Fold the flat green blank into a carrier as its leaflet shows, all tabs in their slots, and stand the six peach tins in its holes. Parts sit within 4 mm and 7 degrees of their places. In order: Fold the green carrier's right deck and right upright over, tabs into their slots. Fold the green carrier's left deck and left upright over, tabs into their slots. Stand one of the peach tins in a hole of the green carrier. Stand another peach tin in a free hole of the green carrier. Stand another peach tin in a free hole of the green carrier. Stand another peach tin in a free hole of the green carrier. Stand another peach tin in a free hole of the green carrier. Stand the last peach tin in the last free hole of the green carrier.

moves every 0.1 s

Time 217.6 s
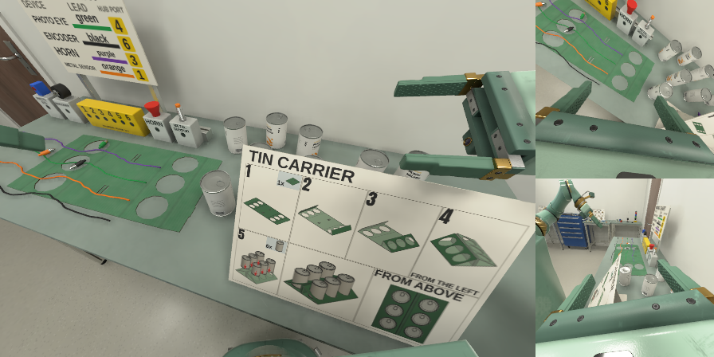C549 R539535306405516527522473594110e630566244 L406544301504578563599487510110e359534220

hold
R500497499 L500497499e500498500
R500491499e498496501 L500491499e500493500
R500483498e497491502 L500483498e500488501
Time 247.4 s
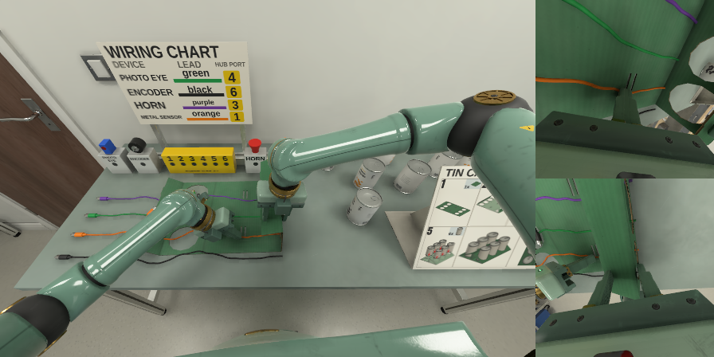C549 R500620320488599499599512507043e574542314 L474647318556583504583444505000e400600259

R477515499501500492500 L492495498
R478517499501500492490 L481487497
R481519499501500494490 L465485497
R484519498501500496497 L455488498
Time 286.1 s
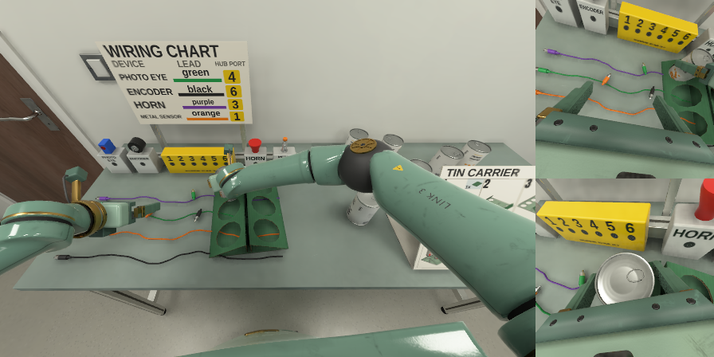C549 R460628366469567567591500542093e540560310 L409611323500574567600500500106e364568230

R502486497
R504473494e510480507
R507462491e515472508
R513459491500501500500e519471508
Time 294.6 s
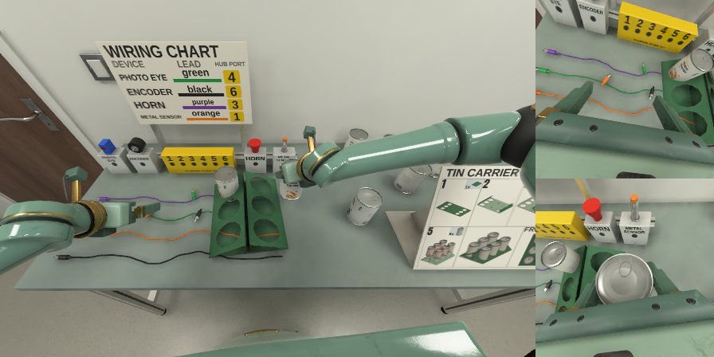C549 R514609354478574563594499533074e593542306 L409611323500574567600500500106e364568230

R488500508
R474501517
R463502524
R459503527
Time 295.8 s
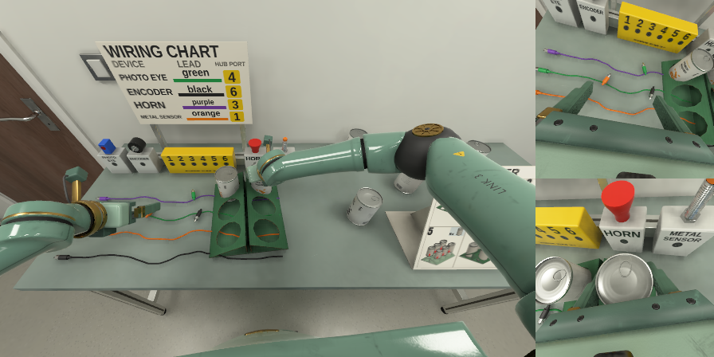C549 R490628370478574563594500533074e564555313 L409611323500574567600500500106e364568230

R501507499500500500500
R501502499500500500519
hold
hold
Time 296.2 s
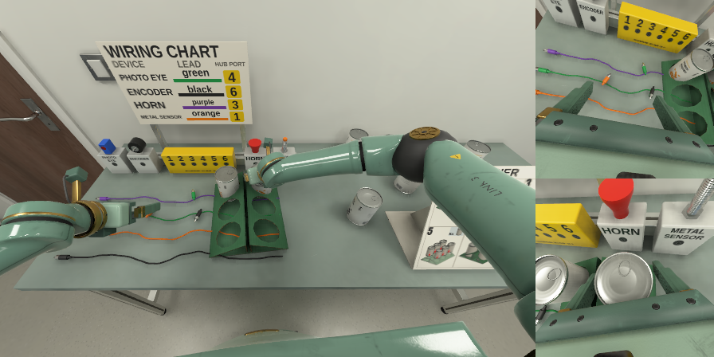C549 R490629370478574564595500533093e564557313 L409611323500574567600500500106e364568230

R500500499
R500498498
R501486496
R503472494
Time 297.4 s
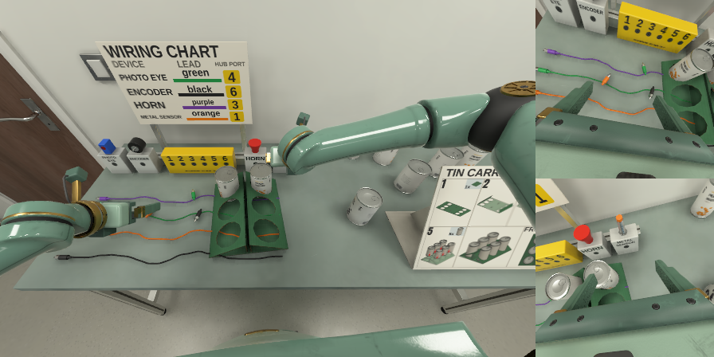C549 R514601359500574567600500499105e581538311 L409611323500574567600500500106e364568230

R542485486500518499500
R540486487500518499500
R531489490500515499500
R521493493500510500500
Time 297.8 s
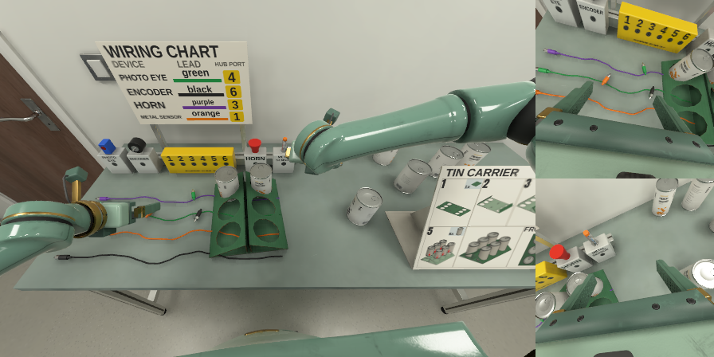C549 R529596353515574565597501477105e588533308 L409611323500574567600500500106e364568230

R511496496
R505498499499502499500
hold
hold
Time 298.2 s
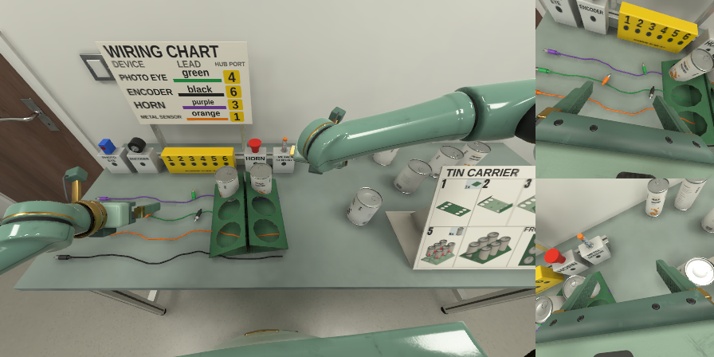C549 R531595353518575564597500474105e590532308 L409611323500574567600500500106e364568230

R500500499
hold
hold
B499496505
B497490513
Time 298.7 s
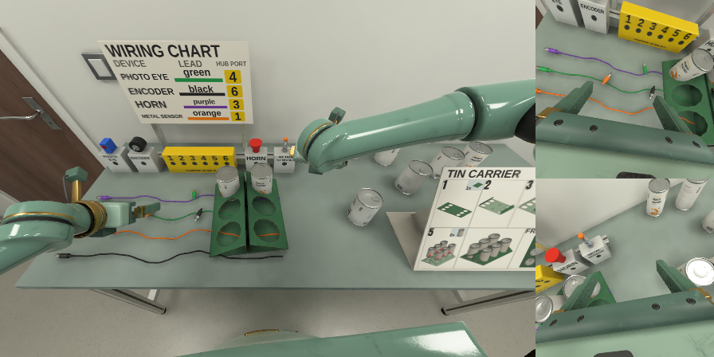C549 R531595353518575564597499474105e590532307 L410611323500574567600500500106e364568230

B494484521
B492477529
B490471537
B488465545
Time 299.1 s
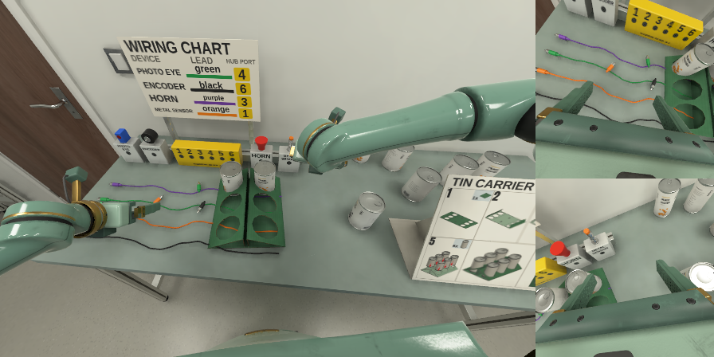C549 R531595353518575564597500474105e589532307 L410611323500574567600500500106e363568233

B487460551
B487457555
B486455558
B485452562
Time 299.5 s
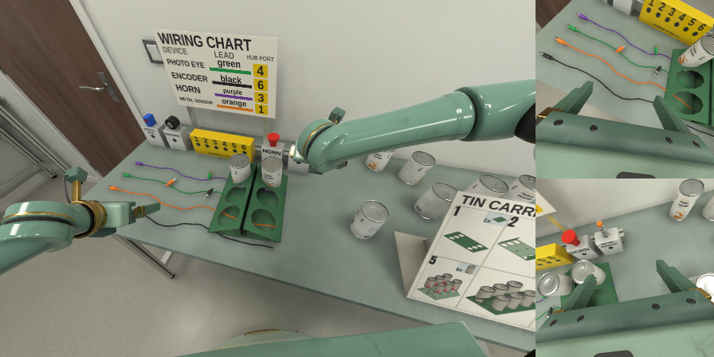C549 R531595353518575564597500474105e589532306 L409611323500574567600500500106e362568233

B485452561
B485452561
B486454558
B486456556
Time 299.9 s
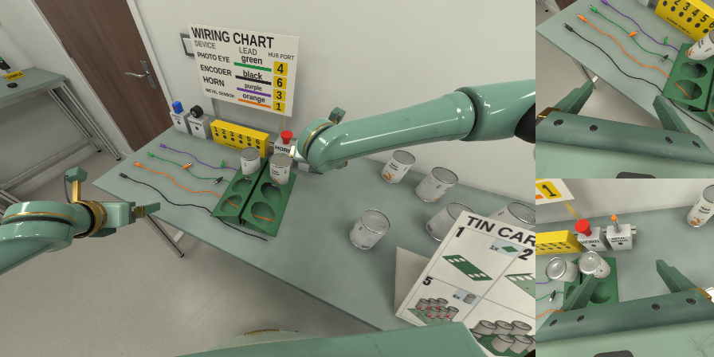C549 R531595353518575564597500474105e589532306 L409611323500574567600500500106e362568233

B487459552
B489464546
B490470539
B492476531
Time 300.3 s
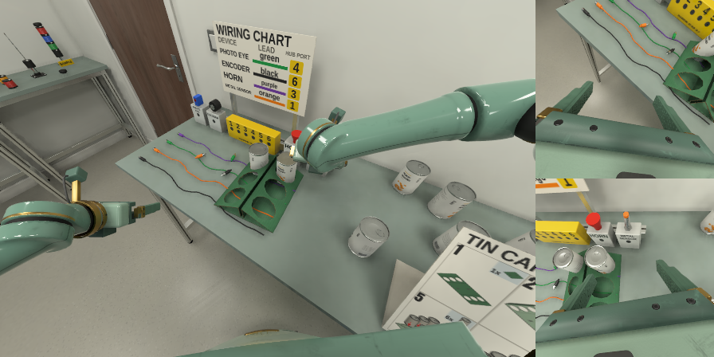C549 R531595353518575564597500474105e589532307 L409611323500574567600501500106e362568232

B494481524
B496488515
hold
hold
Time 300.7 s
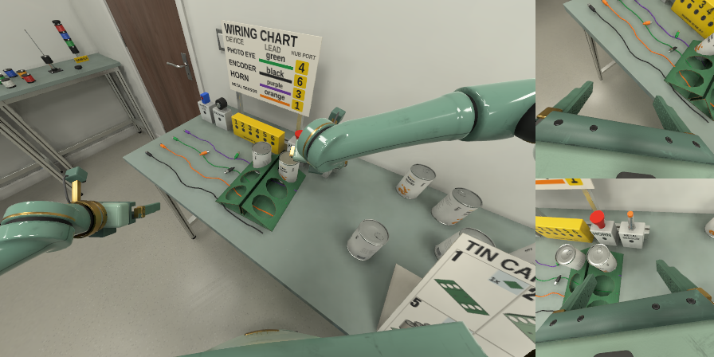C549 R531595353518575564597500474105e589532308 L409611323500574567600501500106e364568230

hold
hold
hold
hold
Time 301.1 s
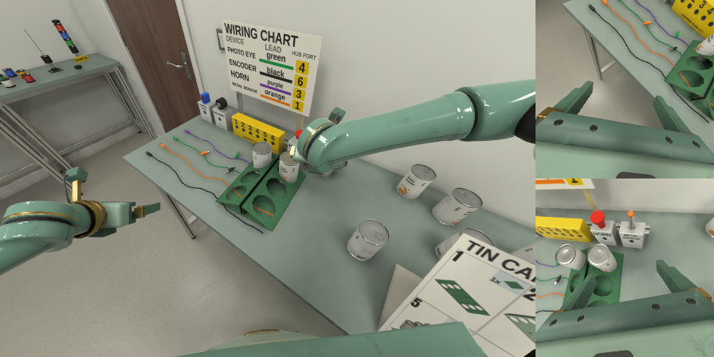C549 R531595353518575564597500474105e589532308 L409611323500574567600500500106e364568230

hold
R515503501500503500500
R533507502501506500500
R544509502501507500500
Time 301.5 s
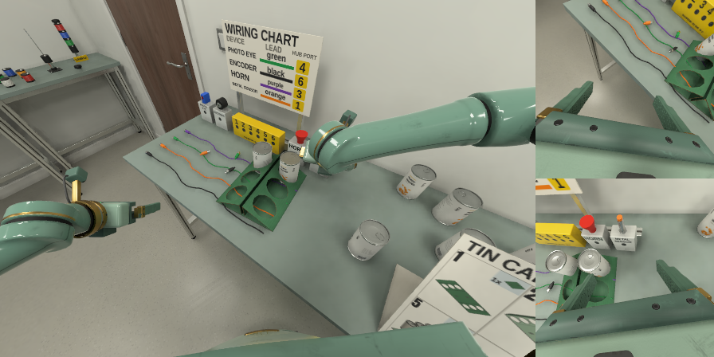C549 R540597353521574564595500468105e594533305 L409611323500574567600500500106e364568230

R549510503501508499500
R551511504501509499500
R551511503501509499500
R550511503501509499500
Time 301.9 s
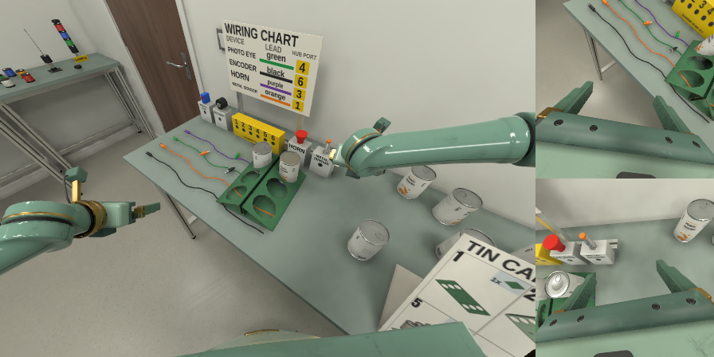C549 R560602355529573561591499458105e608536297 L409611323500574567600500500106e364568230

R551511503501509499500
R550511503501509499500
R550510503502509500500e519503479
R550510503502508500500
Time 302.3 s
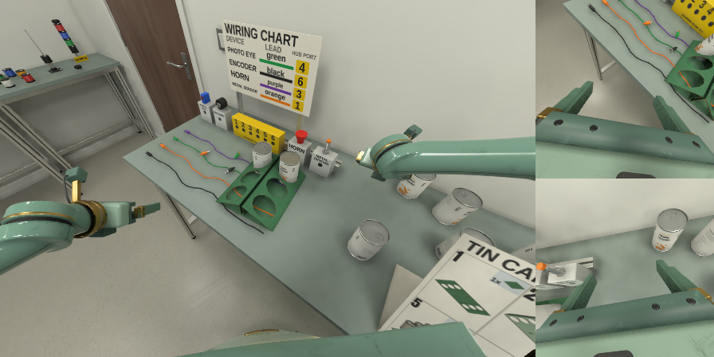C549 R585607357539572558583500444105e617539287 L409611323500574567600500500106e364568230

R551511503501509499500
R551511503501509499500
R550510503501509499500
R547510503501508499500
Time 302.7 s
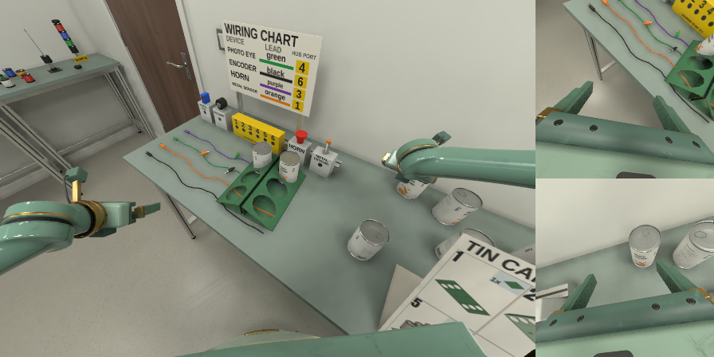C549 R608613358547570553575499434105e623542279 L409611323500574567600500500106e364568230

R544509502501507499500
R534507501501506500500
R523504501501504500500
R511502500
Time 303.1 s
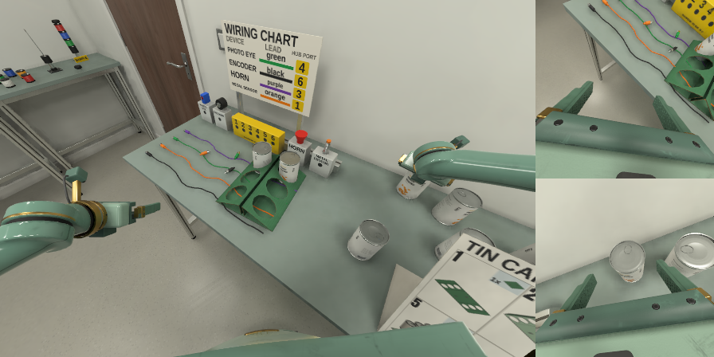C549 R621616359552570550570500428105e625543276 L409611323500574567600500500106e364568230

R503500500500501500500
hold
hold
hold
R506505504500500500497e498499504
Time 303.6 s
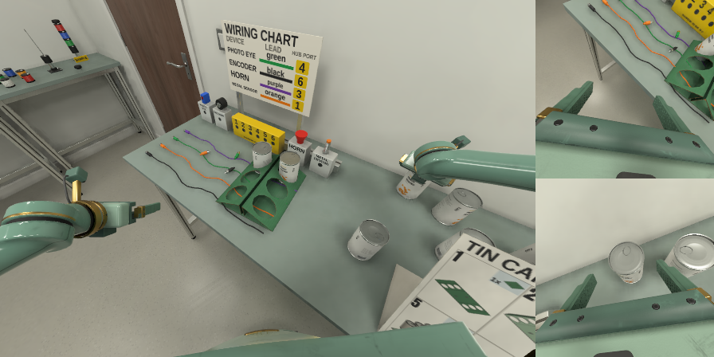C549 R622616359552570550569500428105e625543276 L409611323500574567600500500106e364568230

R512512508e496500507
R515517511
R515519513500500500496
R515519513
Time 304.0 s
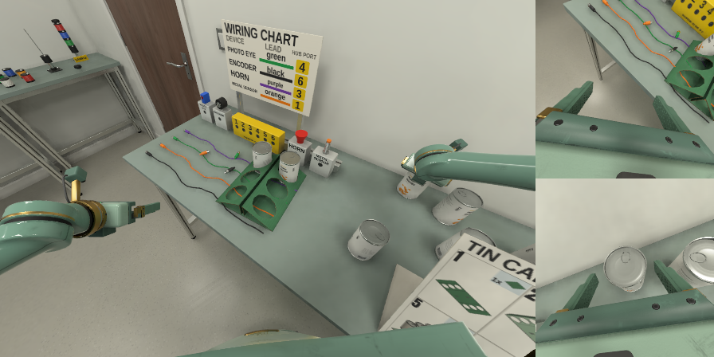C549 R628622364552570549569500428098e622544280 L409610323500574567600500500106e364568230

R513517513
R510513510
R507509506
R503504502
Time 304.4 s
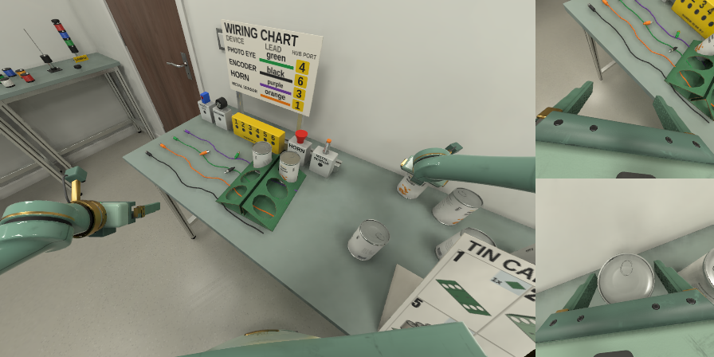C549 R632628368552570549569500428098e619547284 L409610323500574567600500500106e364568230

R501501500
hold
R500499500500500500492
hold
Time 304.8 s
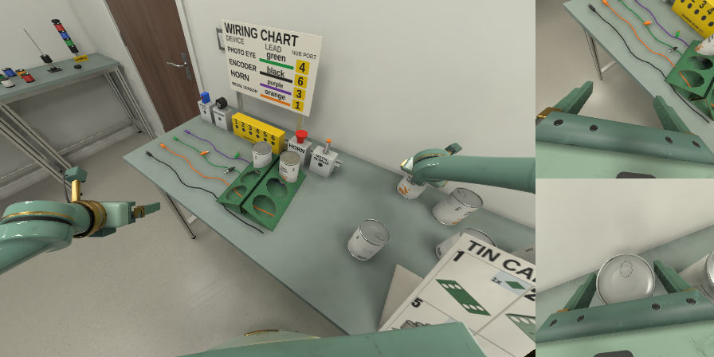C549 R633629368552570550569500428090e619548284 L409610323500574567600500500106e364568230

hold
hold
R500500499500500500460
R500500499500500500460
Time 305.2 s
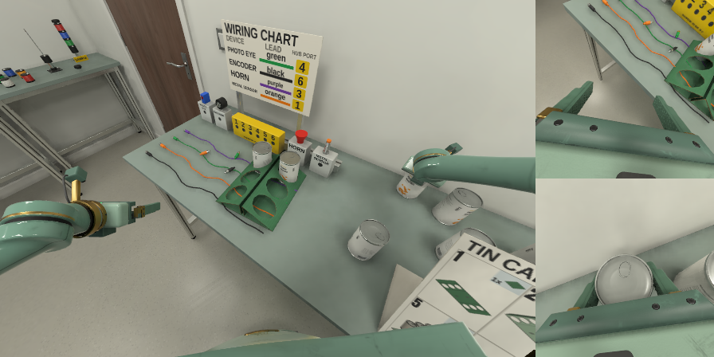C549 R633629368552570550569500428074e619548284 L409610323500574567600500500106e364568230

R500500500500500500490
R500500500500500500490
R500500500500500499490
hold
R500497500
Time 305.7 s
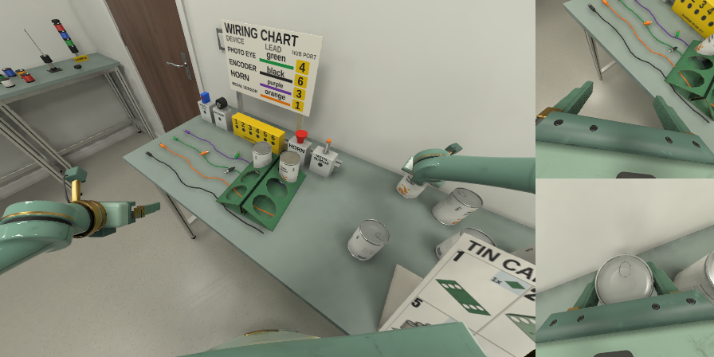C549 R633628368552569550569500428074e619548284 L409610323500574567600500500106e364568230

R500485500
R498469499500499500500
R488459496500498500500
R477456494500496500500
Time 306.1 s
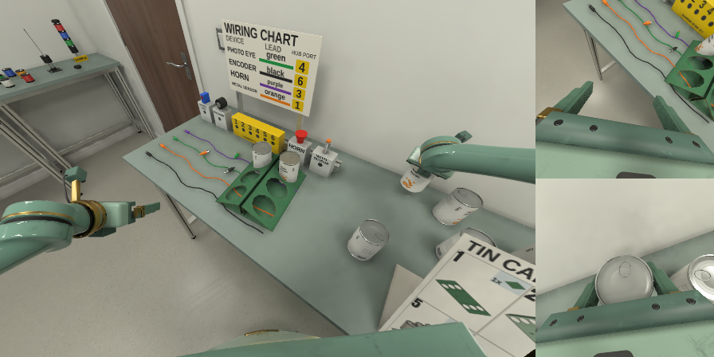C549 R629616367551570551571500429074e622543280 L409610323500574567600501500106e364568230

R463469492501493500500
R453485489501490500500e502493497
R447494488500489500500
R446497487500489500500
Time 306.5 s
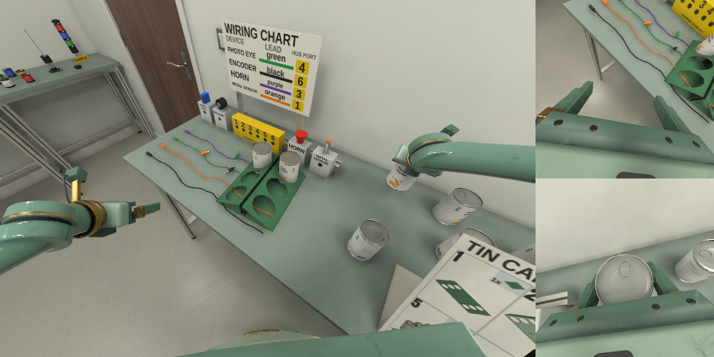C549 R609610362543570558580500441074e624540278 L409611323500574567600500500106e364568230

R446498487500489500500
R445498487500489500500
R445499486500489500500
R445499486500489500500e488499517
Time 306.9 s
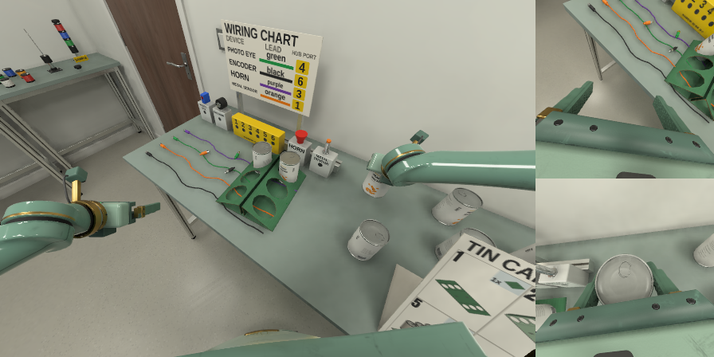C549 R588610357535569563588499453074e621541282 L409611323500574567600500500106e364568230

R445498486500488501500e485498519
R446497486500489501500
R446497486500489500500
R446498487500489500500
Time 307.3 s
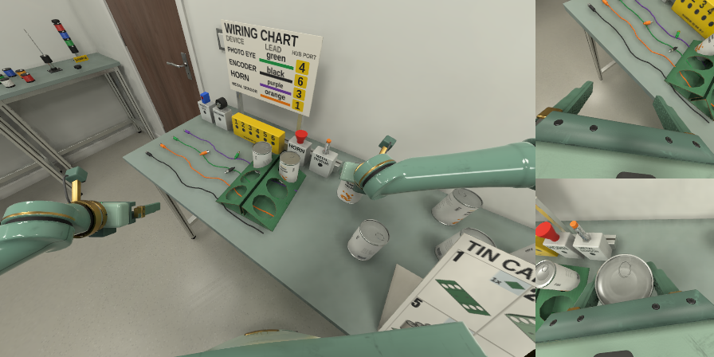C549 R561610351522570569595499470074e613541291 L409611323500574567600501500106e364568230

R446498486500489500500
R447497485500489500500e470501524
R446497485500489500500e468501524
R447497486500489500500e466503522
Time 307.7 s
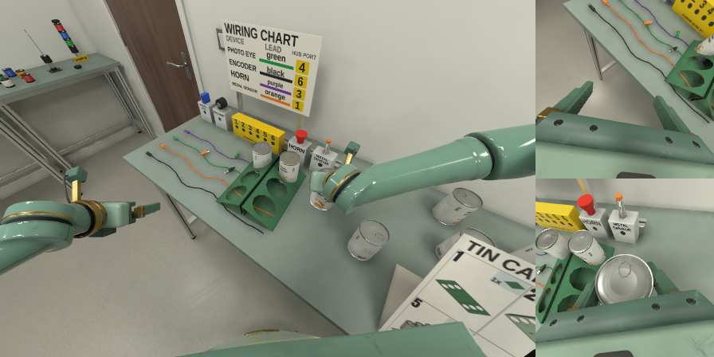C549 R537609345510570571599499486074e600542302 L409611323500574567600500500106e364568230

R449497486500489501500e466502519
R452497487500490501500
R464497490500492500500
R477498493500495500500
